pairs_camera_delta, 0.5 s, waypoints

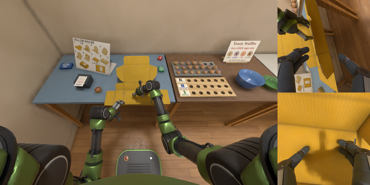R 14 13 885, -4 18 98, 97 -21 8, 77, tips 0 -48 145, 12 46 147, -12 47 146. L -137 114 766, 43 -25 87, -30 87 40, 76, tips 0 47 145, 12 -46 147, -12 -47 147. Base. Camera 1575, 0 -57 -82

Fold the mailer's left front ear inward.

R: position x=+1 y=+8 z=+9 rotation rx=-0.2 ry=+1.2 rz=-1.5 grip=+3 thumb thumb_x=+0 thumb_y=-3 thumb_z=+0 index index_x=+0 index_y=+0 index_z=+0 middle middle_x=+0 middle_y=-1 middle_z=+0 | L: position x=-25 y=-25 z=+22 rotation rx=-2.0 ry=+5.5 rz=+9.6 grip=+1 thumb thumb_x=+0 thumb_y=+0 thumb_z=+0 index index_x=+0 index_y=+0 index_z=+0 middle middle_x=+0 middle_y=+0 middle_z=+0 | base forward=+0 left=+0 turn_left=+0.0
